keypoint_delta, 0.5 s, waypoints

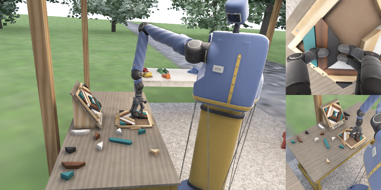R 1 786 1581, 0 100 -2, -60 -1 -80, 25, tips 0 -25 159, 15 22 161, -15 23 160. Base. Camera 1659, 2 35 94, 100 -6 0

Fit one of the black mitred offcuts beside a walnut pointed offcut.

R499489498502500504497499497t500499500i500501500m500501500
